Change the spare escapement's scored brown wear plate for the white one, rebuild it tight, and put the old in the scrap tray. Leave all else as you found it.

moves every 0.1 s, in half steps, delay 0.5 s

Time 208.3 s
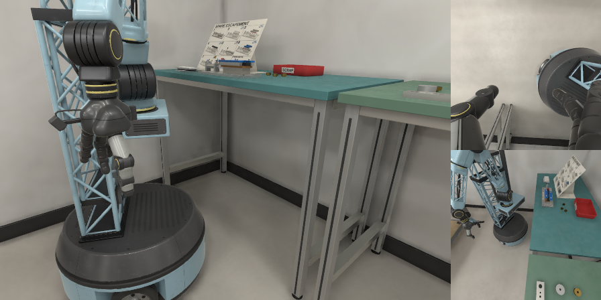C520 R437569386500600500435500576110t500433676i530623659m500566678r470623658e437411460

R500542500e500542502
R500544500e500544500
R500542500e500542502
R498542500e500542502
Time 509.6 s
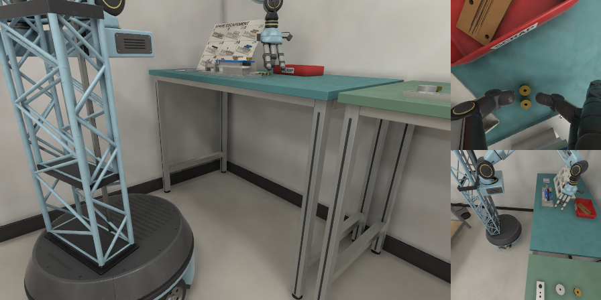C520 R554519577500600500510500400035t500469658i530622659m500528660r470620661e451396575

Rr500503497
Rr500504496
Rt500502500i500503497m500499500r500506495
Rt500505500m500495500r500505495
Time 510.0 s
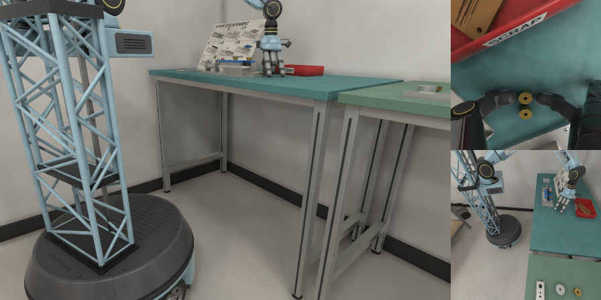C520 R553525577500600500511500401035t500469658i530622659m500528660r470620661e453398576

Rt500509500
Rt500504500i500503497r500503497
Rt500503500m500495500
Rt500502500
Rm500496500
Rt500503500m500500501
Rt500500499i500503497m500497499r500503497
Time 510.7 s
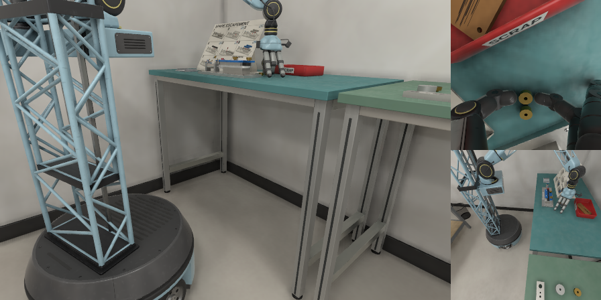C520 R553525577500600500511500401028t500473658i530622660m500524660r470621660e453398576

Rt500503498i500499500m500492496r500499500
Rt500505497i500495504m500488494r500495504
Ri500493506m500490495r500493506
Rt500507497i500493506m500489495r500492506
Ri500493505r500493505
Ri500493505r500493505
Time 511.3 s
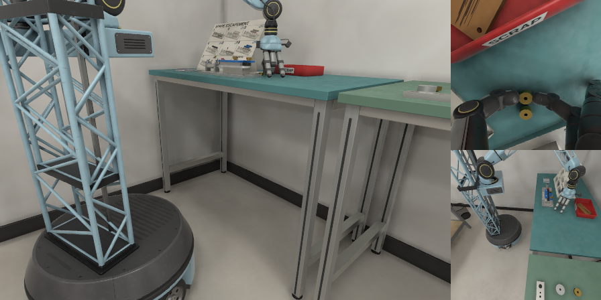C520 R553524577500600500511500401021t500477658i530621660m500521660r470621660e453398576

R500502504r500492506
R500492504
R500474502e496484492
R500442500e486468487
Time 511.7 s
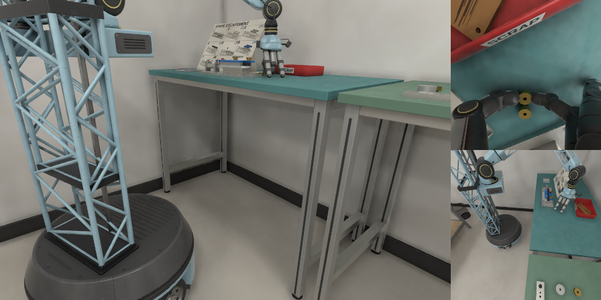C520 R554524577501600499511499401018t500477657i530616665m500518659r470616664e452398576

R496410500i500499500e477454481
R482388499e461438476
R462388497e445432476
R432418493e429434479
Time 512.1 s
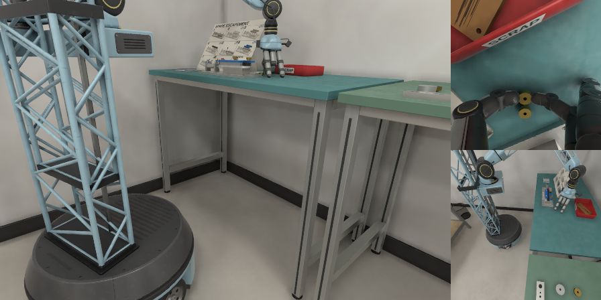C520 R554523577501600498511498401018t500477657i530609669m500518659r470610669e451397576

R410456493500496502500e423440483
R414484493500474502500e437448480
R432496493498448502500e459452470
R448502494498424500500e477454461
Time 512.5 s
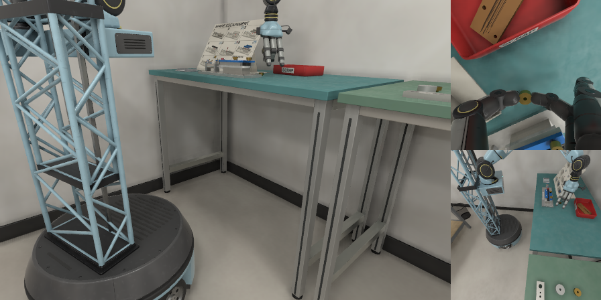C520 R551504577501600500511500401018t500477657i530602674m500518659r470608671e443385572

R454500496498408500500e488452453
R456498496500402502500e494452450
R458498496500400502500
R456500496500398502500
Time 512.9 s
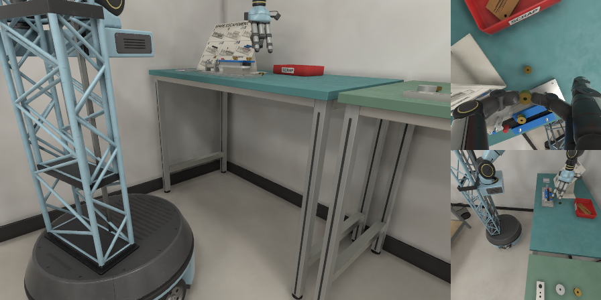C520 R535495575501600501523501403018t500477657i530601675m500518659r470608671e430374567

R454498496500396500500
R454498494498396500500
R454498496498396500500
R454500496500396500500e498470452
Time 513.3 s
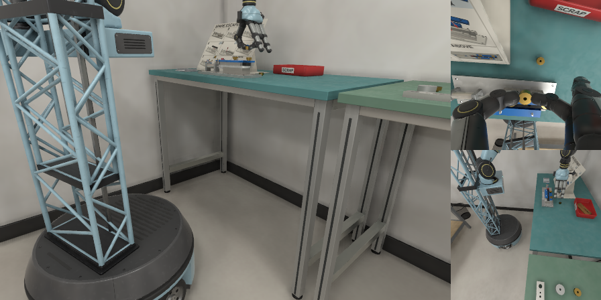C520 R526496575501600501572500431018t500477657i530601675m500518659r470608671e429366559

R454500494500396502500
R454500494500398502500
R454504496500406500500
R460512496500424500500
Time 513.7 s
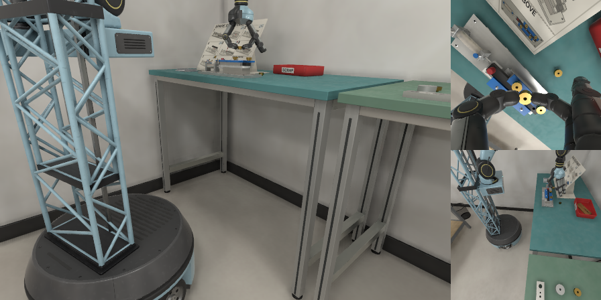C520 R516496574500600500600500508018t500477657i530601675m500518659r470608671e429355544

R476524499498460500500
R492528500498488502500
R498522500500500502500
R500512500
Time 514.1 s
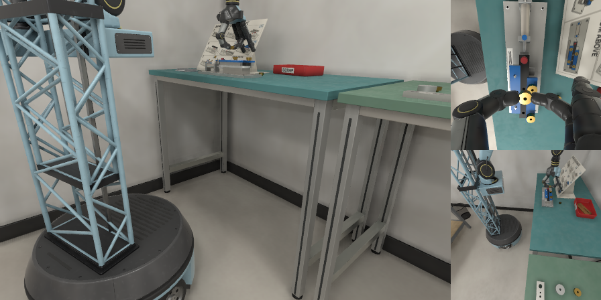C520 R506496573500600500567500574018t500477657i530601675m500518659r470608671e428349534

R500506498
R500506500
hold
hold
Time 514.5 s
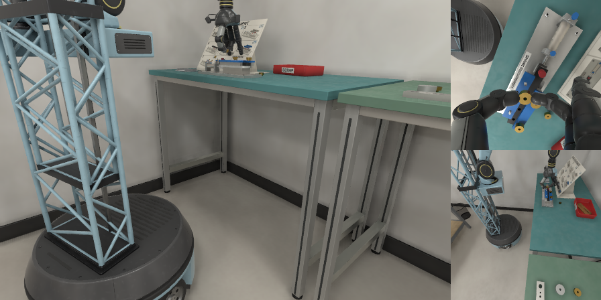C520 R502500572500600499546501589018t500477657i530601675m500518659r470608671e430350534

hold
R492506504
R486510507
R488512506
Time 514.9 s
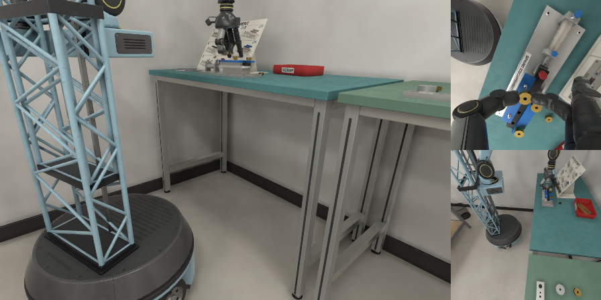C520 R502502572499600500546500589018t500477657i530601675m500518659r470608671e431350535

R496508502
R500506500
R500504500
R500504500
R500504500
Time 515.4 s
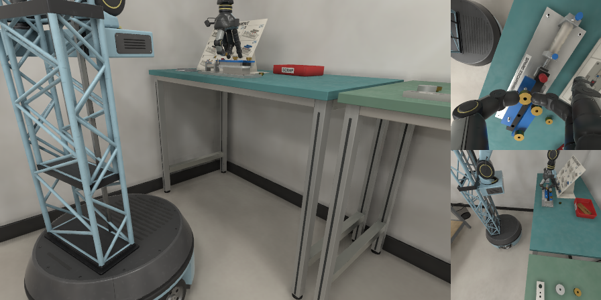C520 R500503573499600500546500589018t500477657i530601675m500518659r470608671e430351536

R500504500
R500504500
R500504500
R500506500
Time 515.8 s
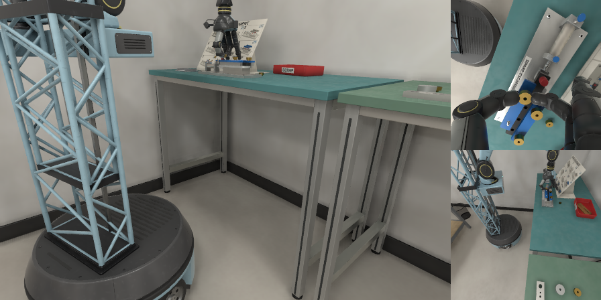C520 R500505573499600500546500589018t500477657i530601675m500518659r470608671e431351537

hold
hold
hold
R500504500500526500500
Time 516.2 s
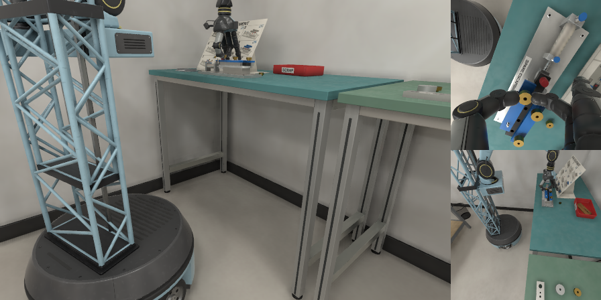C520 R500506573499600500546500589018t500477657i530601675m500518659r470608671e431351537

R500504500500554500500e481508523
R498504500500566500500
R498500500500562500500
R498498500500540500500
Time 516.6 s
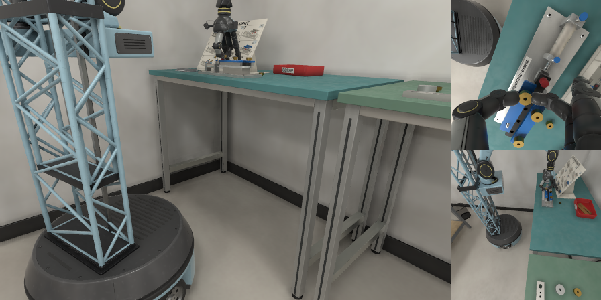C520 R500506573499600500546500589018t500477657i530601675m500518659r470608671e431351537

hold
hold
R496500500
Rt500505498i500506497m500491496
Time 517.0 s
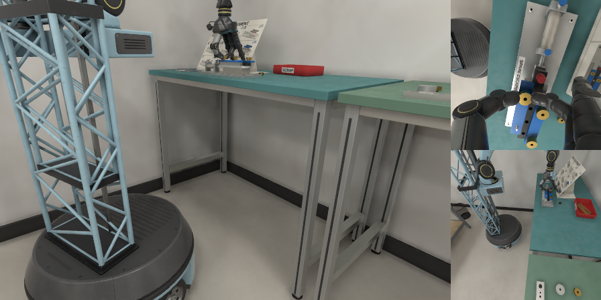C520 R500506573500600500570500571018t500477657i530601675m500518659r470608671e428353540

R496500500500500500500t500501499i500502499m500497499
Rt500499500i500499500m500499500
Ri500497502m500500499
Rt500499500i500498501m500500499
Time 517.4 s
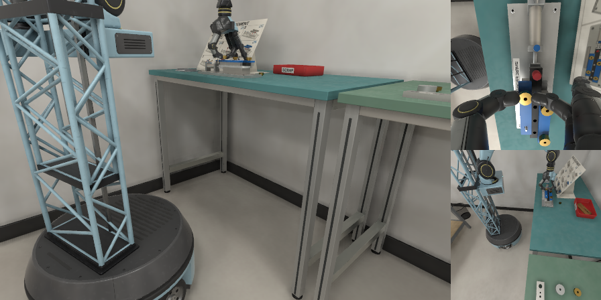C520 R500506573500600500582500557018t500478657i530601675m500519659r470608671e427353542

Rt500498500i500497502m500500499
Rt500496500i500505497m500503500r500504497
Rt500493501i500513492m500507500r500508494
Ri500519487m500508500r500512491
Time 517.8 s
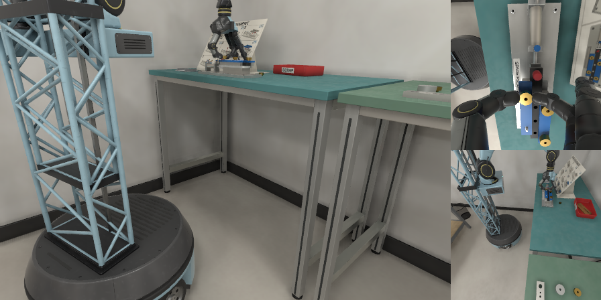C520 R500506573499600500582500557021t500477657i530601674m500521660r470608671e427353542

Ri500512492m500505500r500510492
Ri500514489r500509492
Ri500509492m500499500r500505495
Rm500499500r500505496
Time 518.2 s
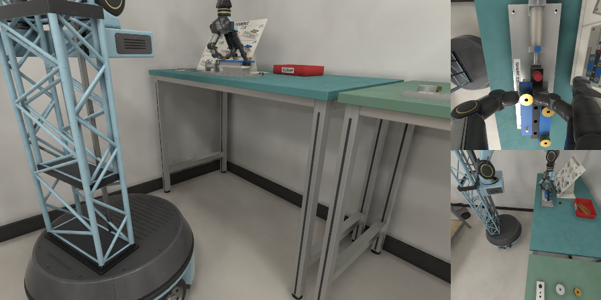C520 R499506573499600500582500557027t500474657i530604673m500524660r470610669e427353542

Ri500504497
Ri500503497
R502498500i500505496r500504496
R500494500r500503497
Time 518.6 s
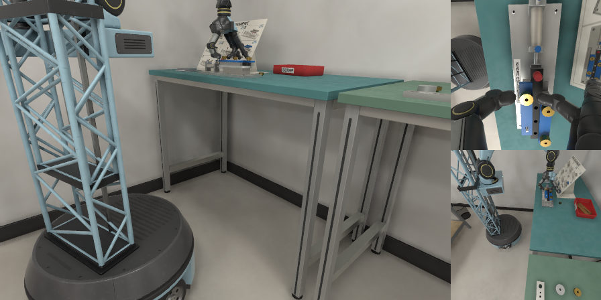C520 R500506573500600500582500557036t500470658i530619662m500529660r470618663e427353542

R500486500r500503497
R504474500500502500500r500505496
R522464501500512500500
R544460502500526500500r500503497
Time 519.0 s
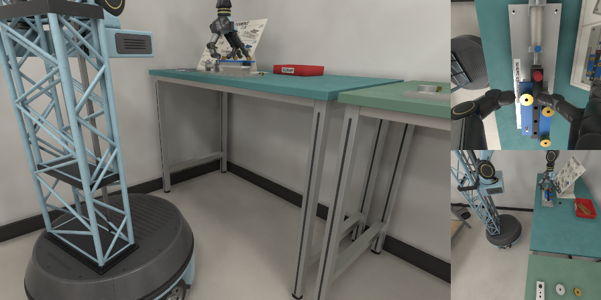C520 R500506573500600500582500557035t500469658i530623658m500528660r470622659e427353542

R580474503500548500500
R612490504500568500500
R628502507500580502500
R628506505500582500500e559570570
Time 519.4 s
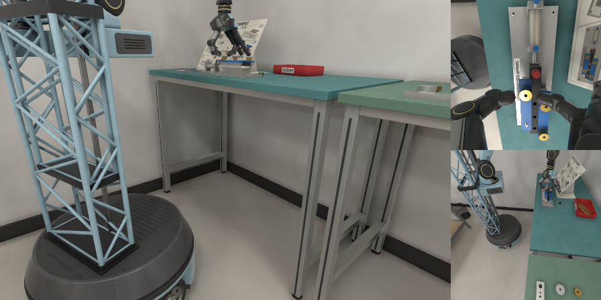C520 R500502573500600500583500556035t500469658i530625657m500528660r470623658e426352540

R620520503500578498500e561576568
R606538504500568498500e564578559
R574562503502542498500e558568542
R540572502502516498500
